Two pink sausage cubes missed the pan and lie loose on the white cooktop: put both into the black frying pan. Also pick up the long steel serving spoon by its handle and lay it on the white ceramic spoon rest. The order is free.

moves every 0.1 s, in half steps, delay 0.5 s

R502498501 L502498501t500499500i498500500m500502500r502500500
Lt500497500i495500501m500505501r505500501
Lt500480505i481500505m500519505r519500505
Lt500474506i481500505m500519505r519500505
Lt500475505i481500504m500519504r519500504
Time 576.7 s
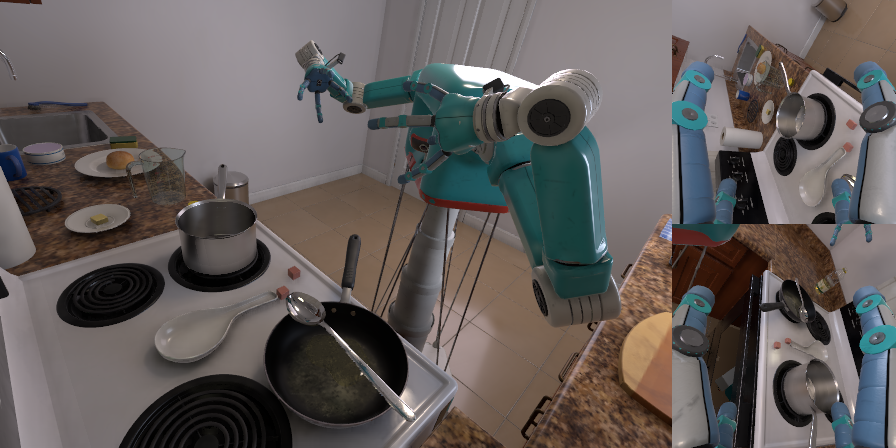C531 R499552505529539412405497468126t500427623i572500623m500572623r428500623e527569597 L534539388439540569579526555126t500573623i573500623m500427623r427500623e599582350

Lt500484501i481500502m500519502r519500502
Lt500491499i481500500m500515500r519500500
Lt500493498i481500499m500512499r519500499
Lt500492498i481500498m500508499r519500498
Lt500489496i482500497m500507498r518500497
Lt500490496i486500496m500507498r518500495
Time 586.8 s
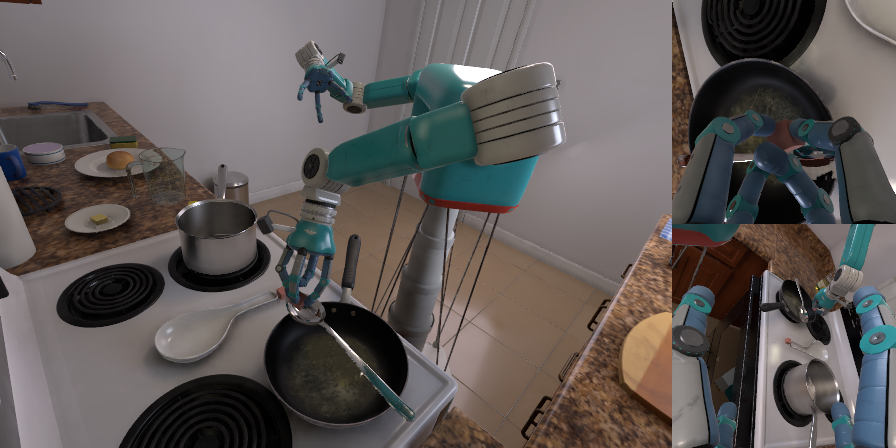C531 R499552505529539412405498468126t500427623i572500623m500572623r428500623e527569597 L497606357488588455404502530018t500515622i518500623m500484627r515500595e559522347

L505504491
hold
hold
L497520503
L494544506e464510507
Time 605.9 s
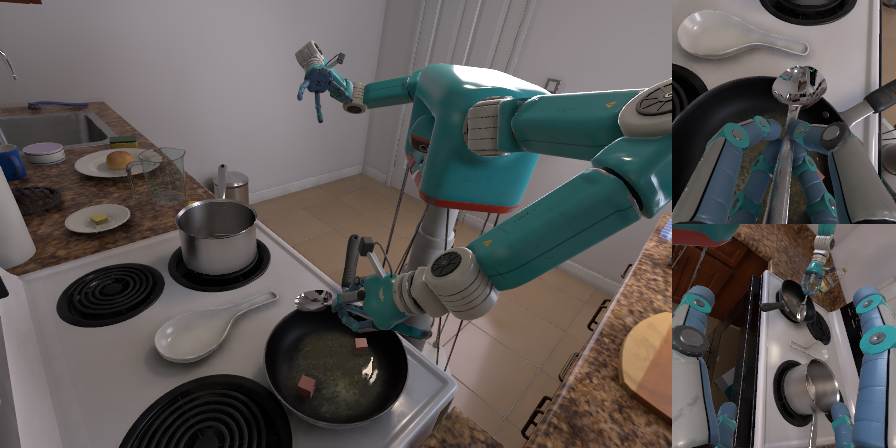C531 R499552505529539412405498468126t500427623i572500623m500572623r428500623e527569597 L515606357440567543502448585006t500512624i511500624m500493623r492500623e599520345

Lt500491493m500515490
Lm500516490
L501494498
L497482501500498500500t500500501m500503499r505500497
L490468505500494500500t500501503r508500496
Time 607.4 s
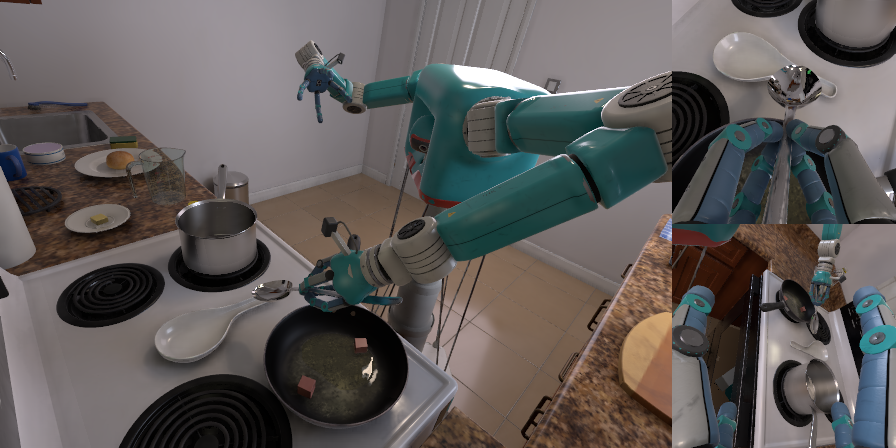C531 R499552505529539412405498468126t500427623i572500623m500572623r428500623e527569597 L497602363428565523476445580006t500512625i510500623m500492623r494500622e590519344

L463502515499462502500
L465504516497462503500
L467504516497464503500
L469506517497464503500
L471506518497464503500
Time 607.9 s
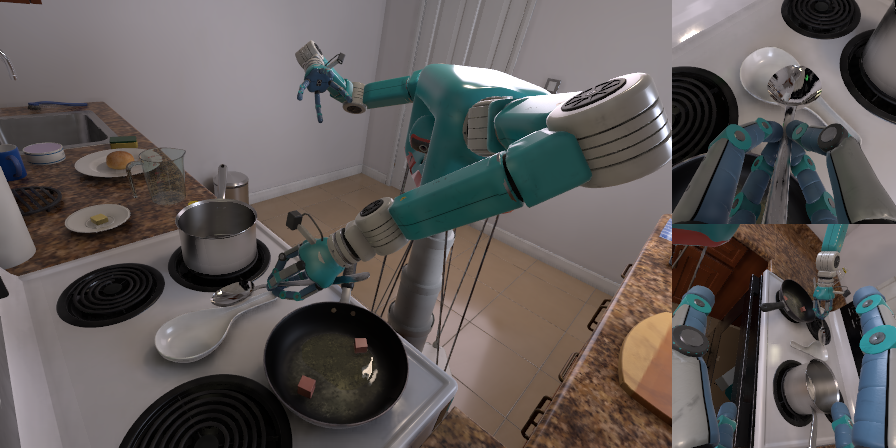C531 R499552505529539412405498468126t500427623i572500623m500572623r428500623e527569597 L483604367423564497451445568006t500512624i510500623m500492623r494500622e574522344

L473506518497464501500e419514534
L473506518497462501500e419514540
L472506520497462503500e422518543
L473510523496462505500e425524546
L473510523496464505500
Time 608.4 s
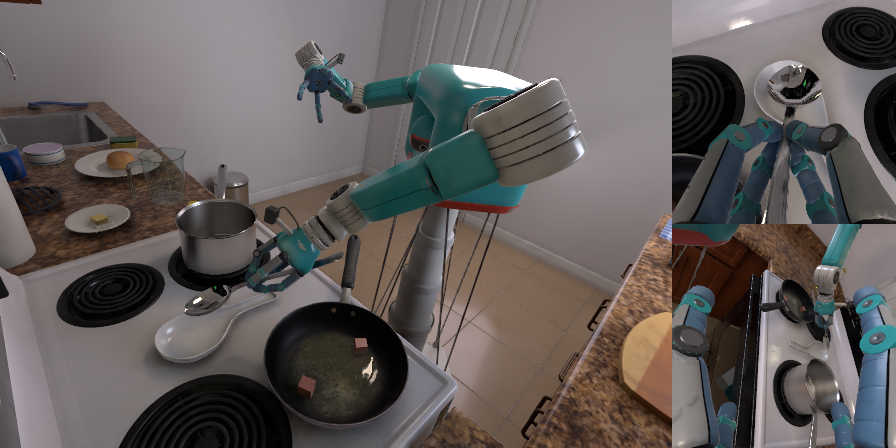C531 R499552505529539412405498468126t500427623i572500623m500572623r428500623e527569597 L474606370428563470432445548006t500512624i510500623m500492623r494500622e553526348

L473514523497466503500
L475514523499470504500
L487508514499484502500
hold
L504496499499500502500
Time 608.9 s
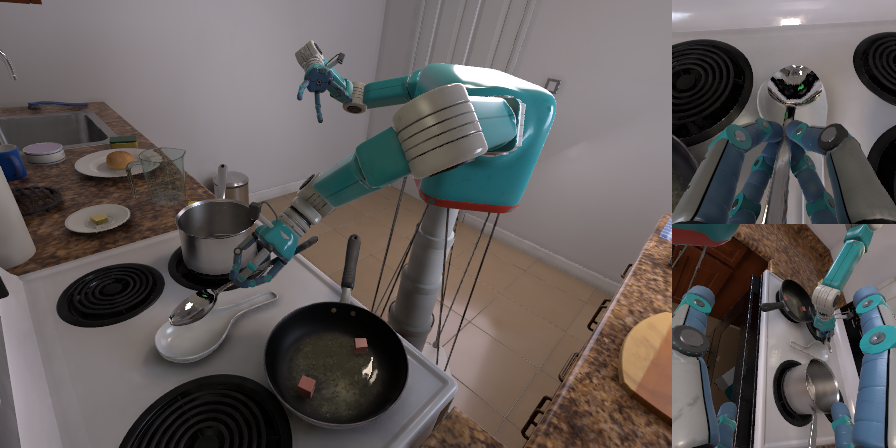C531 R499552505529539412405498468126t500427623i572500623m500572623r428500623e527569597 L467609375441560446421444524006t500512624i510500623m500492623r494500622e533532360

hold
hold
L499514502503502497500
L501532503507504492500
L504542501510504491500
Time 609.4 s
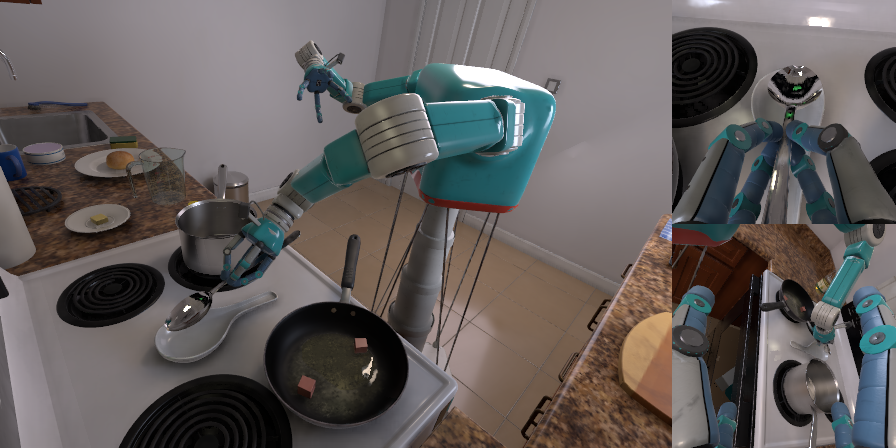C531 R499552505529539412405498468126t500427623i572500623m500572623r428500623e527569597 L463612378449559438419443513006t500512624i510500623m500492623r494500622e526536366

L504542501510502491500
L504542501510500491500
L505540504509500492500
L505538504509500492500t500497497r504500497
L504532501509500492500t500495496i498500499r506500496
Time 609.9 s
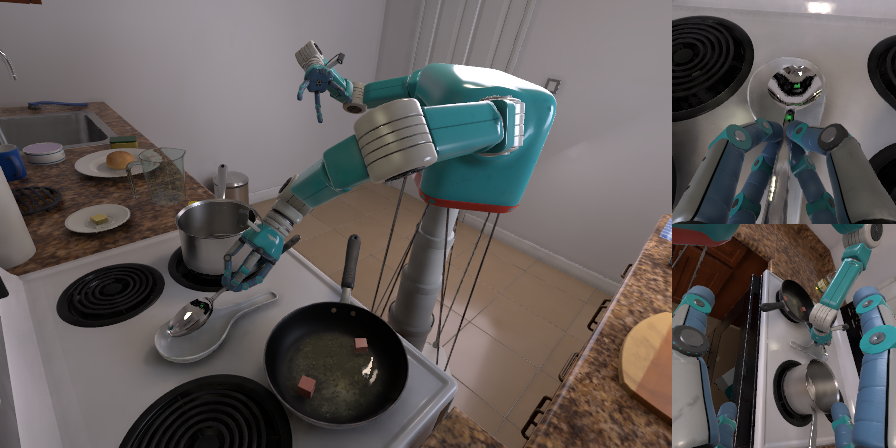C531 R499552505529539412405498468126t500427623i572500623m500572623r428500623e527569597 L463618378450564441417446512006t500512624i510500623m500492623r494500622e525538366

L503518499t500492495r509500494
L501504498503500499500t500490495i497500499m500506497r513500492
L502498501t500489495i496500498m500509495r516500490
Lt500488496m500513493
Lt500503500i508500500m500493500r493500500
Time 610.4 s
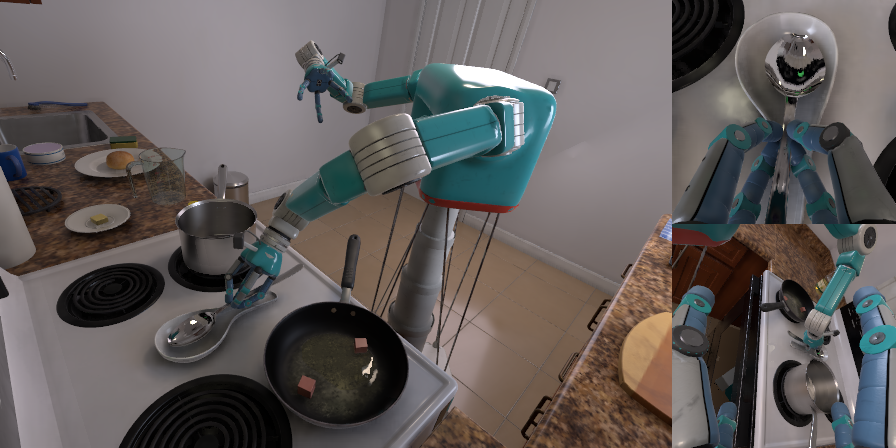C531 R499552505529539412405498468126t500427623i572500623m500572623r428500623e527569597 L464629379455572447413452508007t500513623i511500623m500492623r492500623e524543367

Lt500510497r492500500
Lt500510497i508500499m500492500
Lt500510497i508500499m500492499r492500499
Lt500511500i510500500m500492499r492500499
Lt500507502i508500501m500492499r492500499
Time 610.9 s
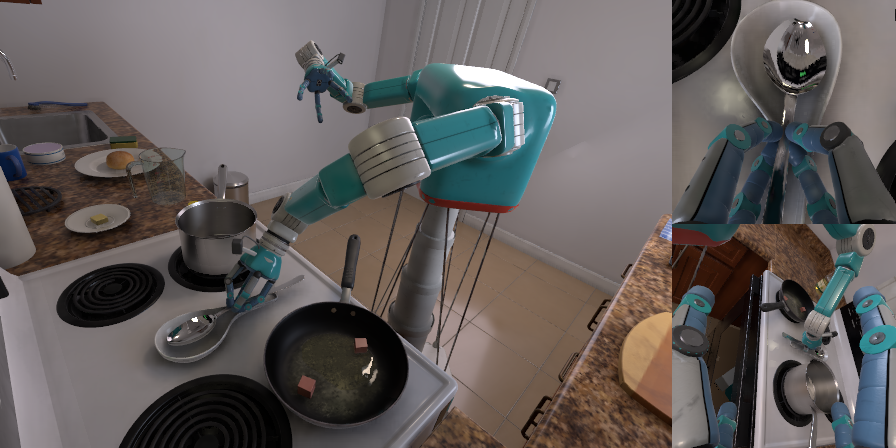C531 R499552505529539412405498468126t500427623i572500623m500572623r428500623e527569597 L464630379455573448413452508006t500511623i511500623m500492623r491500623e524544367

Lt500504503m500490500r490500501
Lm500493501r493500501
Lt500499501m500496501r496500501
Lr496500501
Lr495500501
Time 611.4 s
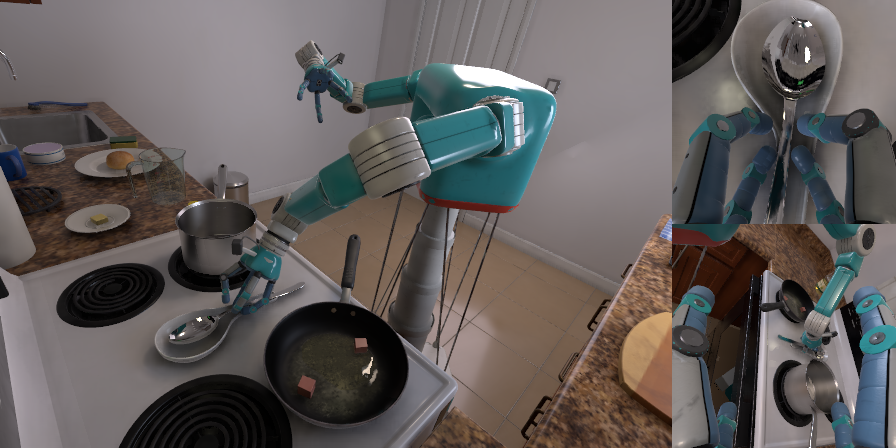C531 R499552505529539412405498468126t500427623i572500623m500572623r428500623e527569597 L464630379456573448413452507033t500526621i524500623m500480622r480500622e524544367

Lr494500502
Lr493500502
L502494501t500505500i505500500m500496500r494500500
L502474501t500513500i513500500m500487500r484500500
L502450501t500520500i520500500m500481500r475500499
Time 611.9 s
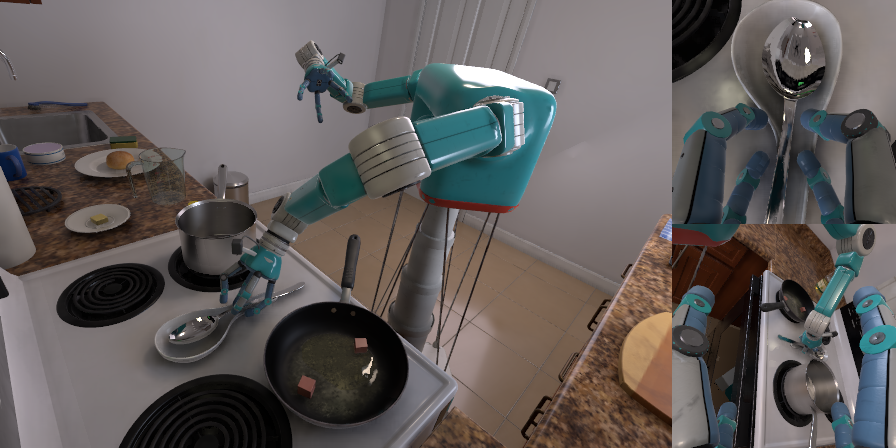C531 R499552505529539412405498468126t500427623i572500623m500572623r428500623e527569597 L464630379456573448413452507040t500526623i526500623m500473623r475500623e525543367

L503424503t500516500r482500499
L509410510497500501500r491500500e514444490
L519406519497500503500t500503500m500495500
L528412530494500504500
L533420534494500504500r501500500
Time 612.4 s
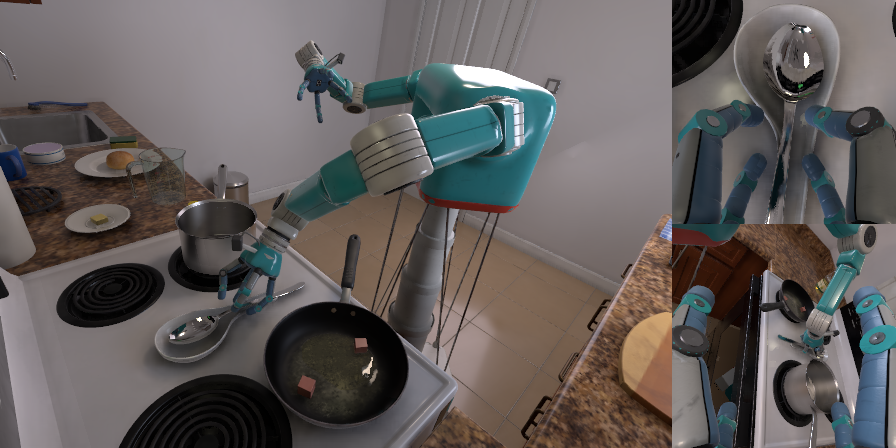C531 R499552505529539412405498468126t500427623i572500623m500572623r428500623e527569597 L464625379456573448413452507060t500537623i536500624m500464623r462500623e526540366

L533430534494498504500
L526442530494498504500
L521454524494500504500
L513474513
L507490504
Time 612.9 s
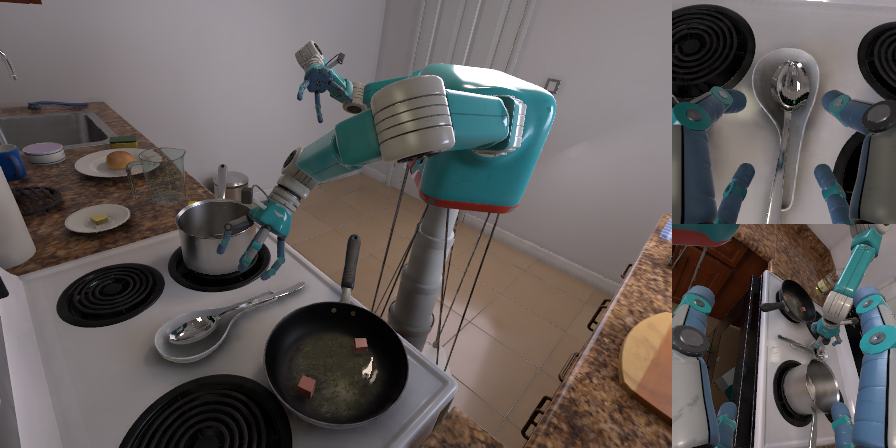C531 R499552505529539412405498468126t500427623i572500623m500572623r428500623e527569597 L469602385453570446414450510079t500546623i546500623m500454623r453500623e530527363

L502496501
hold
hold
hold
hold
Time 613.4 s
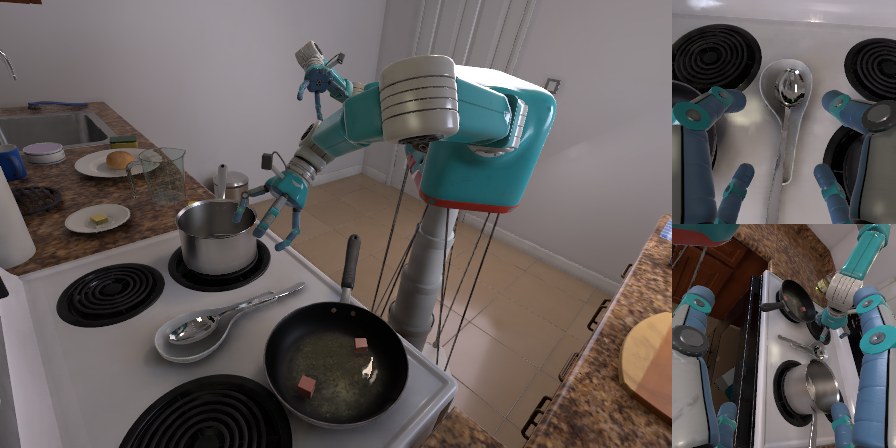C531 R499552505529539412405498468126t500427623i572500623m500572623r428500623e527569597 L474593390452566443415448511079t500546623i546500623m500454623r453500623e530523364

hold
hold
hold
hold
hold
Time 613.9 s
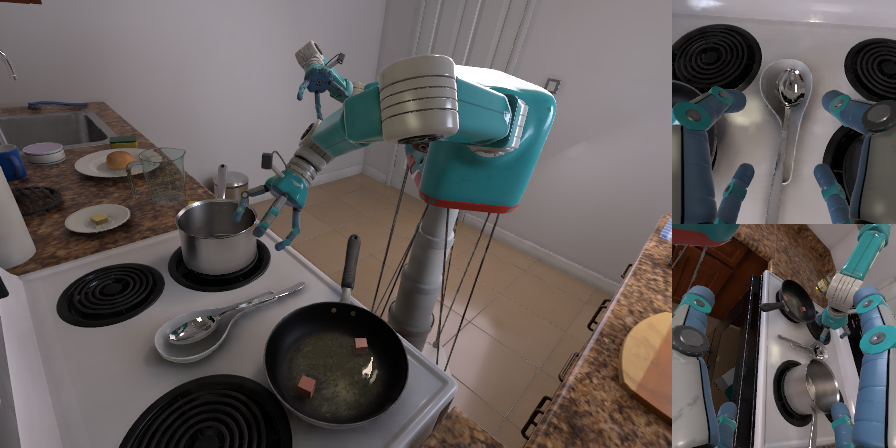C531 R499552505529539412405498468126t500427623i572500623m500572623r428500623e527569597 L474593390452567443415448511079t500546623i546500623m500454623r453500623e530523364

hold
hold
hold
hold
hold
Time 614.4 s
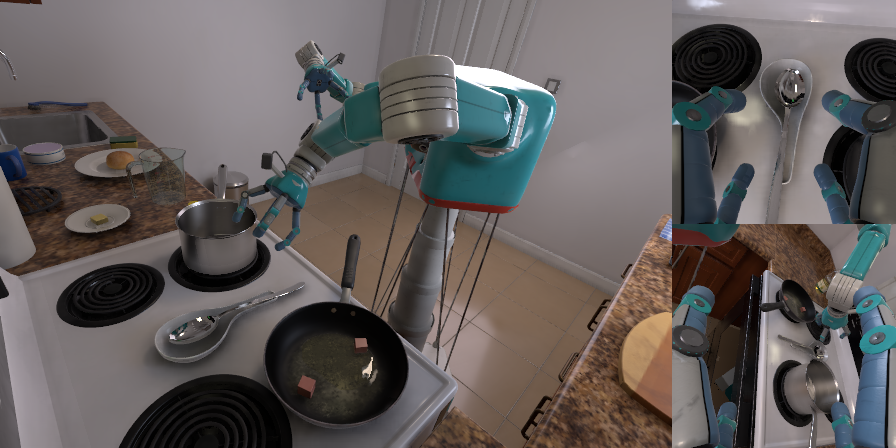C531 R499552505529539412405498468126t500427623i572500623m500572623r428500623e527569597 L474593390452567443415448511079t500546623i546500623m500454623r453500623e530523364

hold
hold
hold
hold
hold
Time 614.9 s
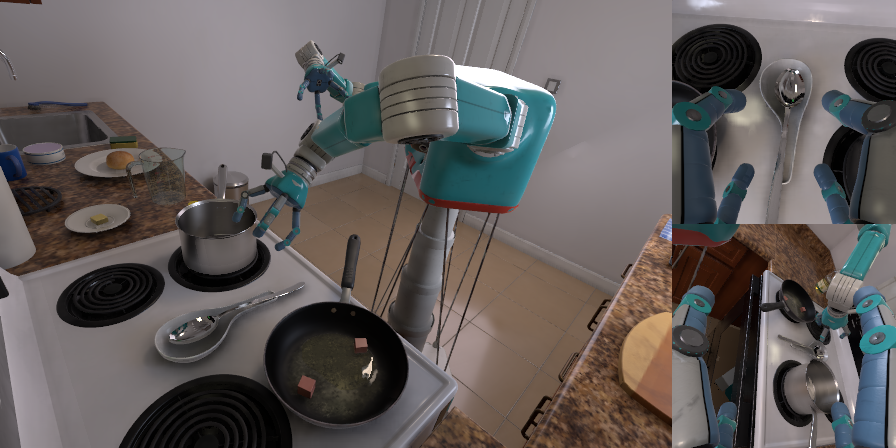C531 R499552505529539412405498468126t500427623i572500623m500572623r428500623e527569597 L474593390452567443415448511079t500546623i546500623m500454623r453500623e530523364

done
